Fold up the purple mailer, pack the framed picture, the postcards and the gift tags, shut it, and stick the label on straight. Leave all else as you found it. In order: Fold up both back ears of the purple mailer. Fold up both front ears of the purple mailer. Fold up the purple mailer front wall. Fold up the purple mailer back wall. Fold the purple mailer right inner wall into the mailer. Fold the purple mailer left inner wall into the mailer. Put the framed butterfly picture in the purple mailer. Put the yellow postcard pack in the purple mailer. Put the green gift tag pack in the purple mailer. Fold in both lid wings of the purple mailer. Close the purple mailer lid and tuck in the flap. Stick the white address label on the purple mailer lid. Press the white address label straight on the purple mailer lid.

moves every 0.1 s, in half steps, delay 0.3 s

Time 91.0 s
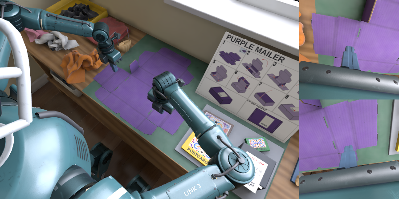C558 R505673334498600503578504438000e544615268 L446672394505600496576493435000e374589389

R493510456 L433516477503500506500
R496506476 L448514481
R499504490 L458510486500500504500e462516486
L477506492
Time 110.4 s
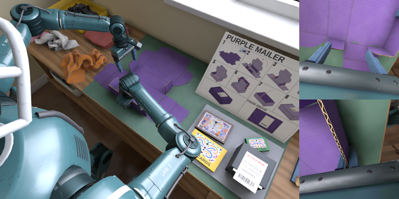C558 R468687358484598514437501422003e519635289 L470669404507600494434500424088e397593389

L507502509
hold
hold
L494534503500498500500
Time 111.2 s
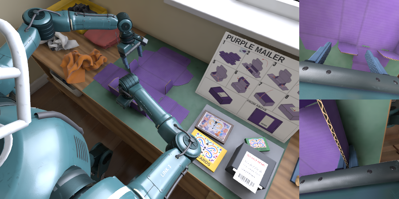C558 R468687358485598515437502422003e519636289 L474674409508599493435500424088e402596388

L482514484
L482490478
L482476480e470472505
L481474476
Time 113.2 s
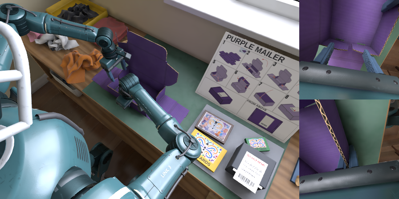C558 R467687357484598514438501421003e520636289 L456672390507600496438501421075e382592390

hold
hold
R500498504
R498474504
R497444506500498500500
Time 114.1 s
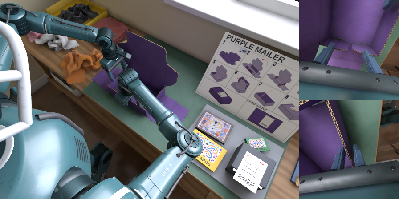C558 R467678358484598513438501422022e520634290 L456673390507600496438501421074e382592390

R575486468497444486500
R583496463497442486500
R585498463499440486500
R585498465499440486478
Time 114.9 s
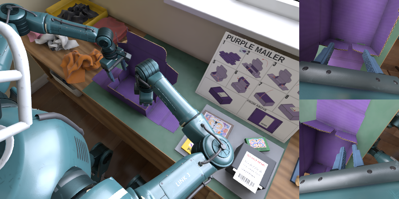C558 R492663345494600505500505400013e535620282 L456673390507600496438501421074e382592390

R592522474498440496500
R593536470497440494500
R583544471497446494500
R572544474498456496500
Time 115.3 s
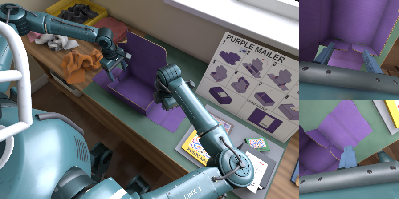C558 R514665338497600502549504413000e544615268 L456673390507600496438501421074e382592390

R558538482498466496500
R545528487498474496500
R523518494498484498500
R508508499
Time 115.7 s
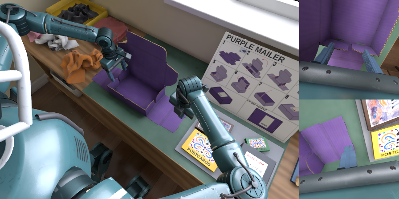C558 R529674332500600501574501433000e547616259 L456673390507600496438501421074e382592390

hold
hold
hold
hold
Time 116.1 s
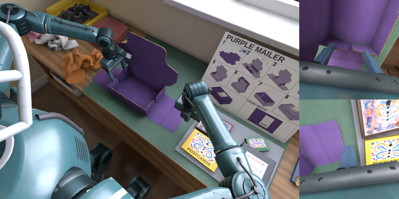C558 R532676331500600500579500439000e547616258 L456673390507600496438501421074e382592390

R503504506
hold
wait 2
R500528504
R499552506498498500500
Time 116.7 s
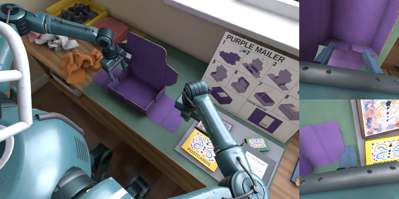C558 R532676331500600500579500439000e547616258 L456673390507600496438501421074e382592390

R499556506
R501546506500498500500
R502536504
R500526504
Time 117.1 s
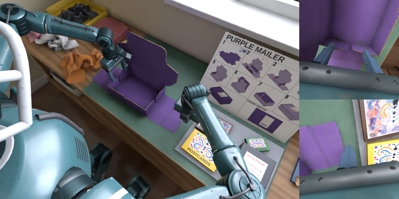C558 R532682331500600500579500439000e546618259 L456673390507600496438501421074e382592390

R495514507
R489508511
R485508514
R483506514
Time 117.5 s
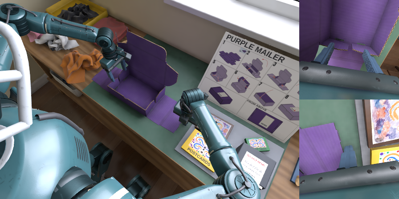C558 R532688332501600500580499440000e545621260 L456673390507600496438501421074e382592390

R487498511
R491490509498498500500
R489476511493498493500
R485468514486500481500
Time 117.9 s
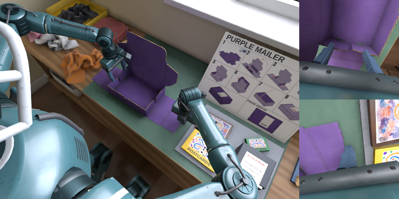C558 R530688333501600499580499439000e544621261 L456673390507600496438501421074e382592390

R480464516481500476500
R476464521479500474500
R472464523479498472500
R472468525483498476500e467470570
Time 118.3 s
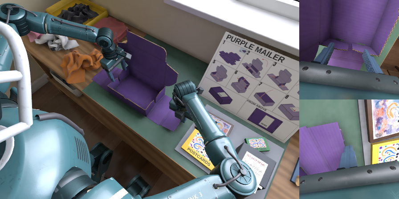C558 R529682334514598489578483440000e543618269 L456673390507600496438501421074e382592390

R495484509497498494500e498470516
R519506490512498517500e529486455
R534528478521500530500
R528540483523500532500
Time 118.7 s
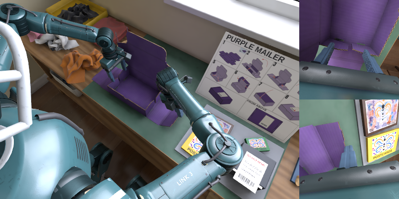C558 R526675336529593478574464444000e539612280 L456673390507600495438501421074e382592390

R517550490521500532500
R506552499521500532500
R497538506519500526500
R487518511516500522500
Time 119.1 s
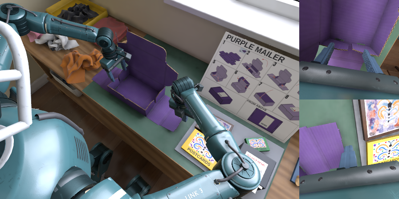C558 R531681332511599492579486441000e544614268 L456673390507600495438501421074e382592390

R484494516517500524500
R482476516521500528500
R476464523527498527500
R469464529533498525500
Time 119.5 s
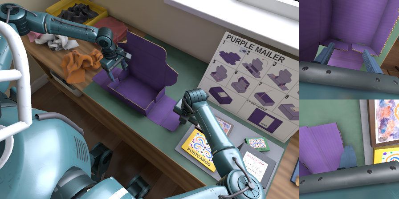C558 R529686333490599507579512440000e546619257 L456673390507600495438501421074e382592390

R463470534534496521500
R464482536534496519500
R469498531532496515500
R474514525529496509500
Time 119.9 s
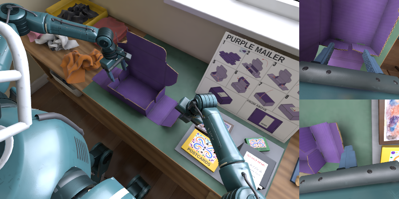C558 R526679337475593526576535445000e547619250 L456673390507600496438501421074e382592390

R482526520524496503500
R482528520520496498515
R484514520514498495500
R488494517511498493530
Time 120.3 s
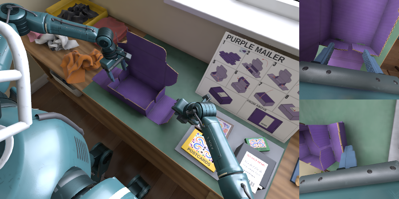C558 R521679342467582546574553458000e546624243 L456673390506600496438501421074e382592390

R488476519513498491500
R488468521515500490526
R485466528515500490500
R479466532515500488521
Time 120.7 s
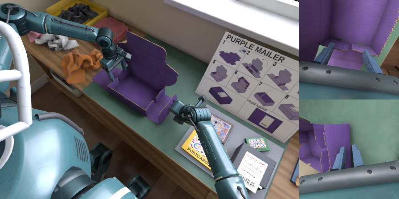C558 R518679345471579554577553464027e546626243 L456673390507600496438501421074e382592390

R474472539517498488500
R470478541519498488511
R466488544519500486500
R459494547516502484494
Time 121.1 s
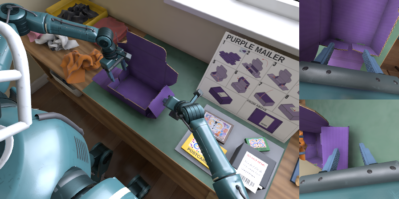C558 R515672350477575562581551469056e546625243 L456673390507600496439501421074e382592390

R452504543504508481500
R452512537494514479496
R462522524488518477500
R475532513483522476494
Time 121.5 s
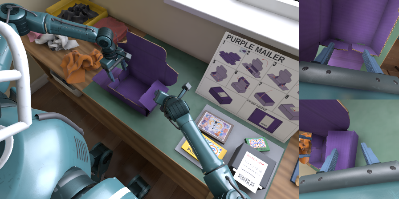C558 R505669360487569571586543474057e543630253 L456673390507600496439501421074e382592390

R486540503481522476500
R496542498479522474494
R502540496481522476500
R499542494482520478493
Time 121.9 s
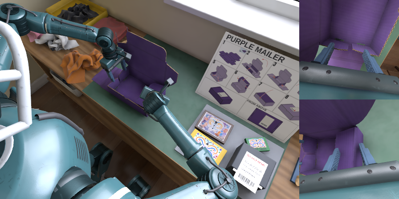C558 R500673363506576565587528460050e538634263 L456673390507600495438501421074e382592390

R503534494484518482500
R502526496486514485490e484492536
R508514495491508491486e498486520
R506506495496502498478
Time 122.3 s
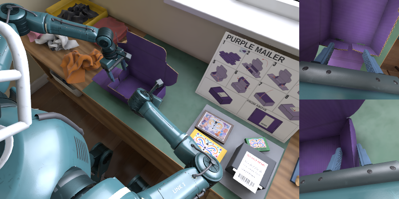C558 R499681361531580551582505443038e530637275 L456673390507600495438501421074e382592390

R509502493
R510500495
R506498497
hold
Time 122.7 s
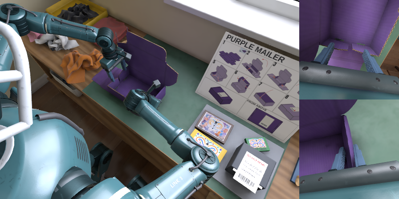C558 R501681360537580547579500439018e530635278 L456673390507600496438501421074e382592390

hold
hold
hold
hold
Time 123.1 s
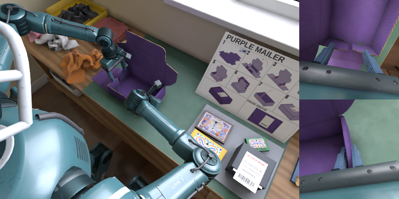C558 R502681359536580548580500440013e531634277 L456673390507600495438500421074e382592390

hold
hold
hold
hold
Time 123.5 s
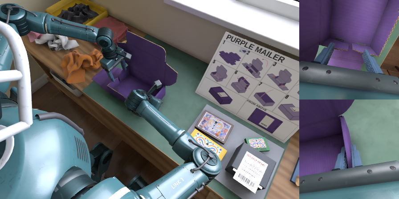C558 R502681359536580547580500440012e531634277 L456673390507600495438500421074e382592390

hold
hold
hold
hold
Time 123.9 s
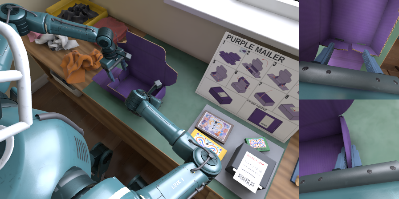C558 R502681359536580547580500439011e531634277 L456673390506600495438500421074e382592390

hold
hold
hold
hold
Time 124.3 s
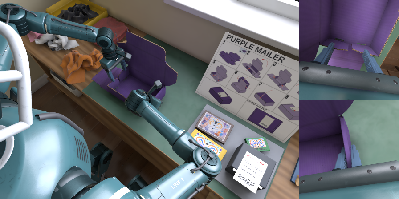C558 R502681359536580547580500439011e531634277 L456673390506600495438500421074e382592390

hold
R500498502498498500495
R500498502498498500495
R498498504498498502495
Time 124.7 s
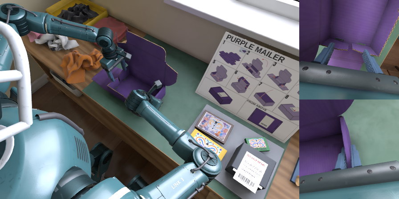C558 R502681359536580547580500439011e531634277 L456673390506600495438500421074e382592390

hold
hold
R498500502500498502500
hold
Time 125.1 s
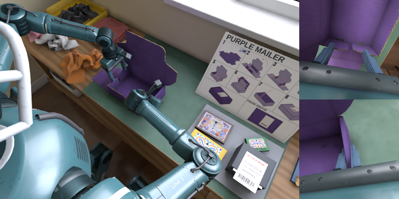C558 R502681359536581547580499439009e531634277 L456673390506600496438500421074e382592390

hold
R498512502500498504508
R500522502
R500526502
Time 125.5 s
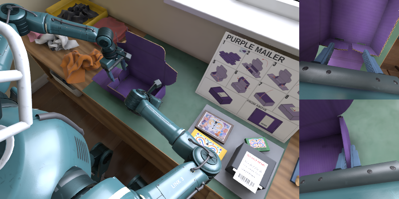C558 R502680359537581546579499439009e531634277 L456673390506600496438500421074e382592390

R500530502
R498536502
R498538502
R498540502
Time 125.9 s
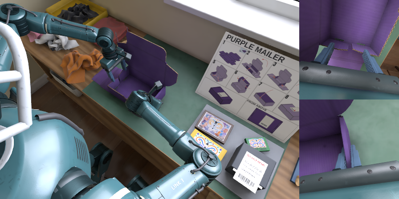C558 R502683359536580548580500439010e531635276 L456673390507600496438501421074e382592390

R498544502
R498542502
R500542502
hold
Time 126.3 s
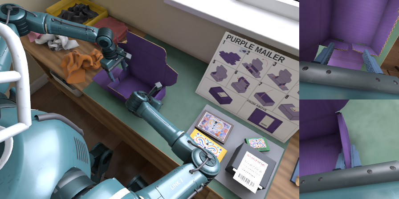C558 R502684359536581546579500439010e531635277 L456673390507600495438501421074e383592390

R500540504502496498510
R500540504502496498503
hold
hold
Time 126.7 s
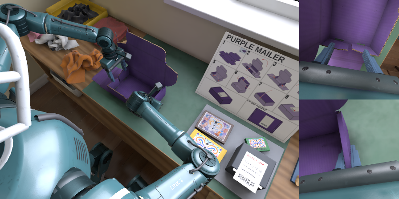C558 R502685359535582546579500439012e530636277 L456673390507600495438500421074e383592390

hold
hold
R504530504504502496486 L492514499
R504520502 L489496495496498504460
R500512504 L486478485496498502460
